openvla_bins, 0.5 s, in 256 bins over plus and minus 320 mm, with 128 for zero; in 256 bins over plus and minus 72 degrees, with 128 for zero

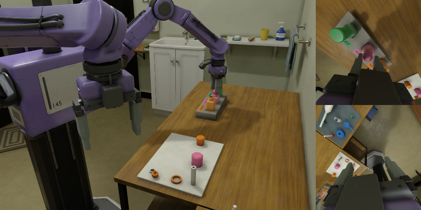R -92 59 506, 3 90 43, -89 22 -40, 94. L 293 -84 1282, 3 91 42, 24 40 -88, 35. Base. Camera 595, -3 -90 -43

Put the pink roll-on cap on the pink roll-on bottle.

128 128 128 128 128 128 255 114 137 85 128 127 128 156 128 128 128
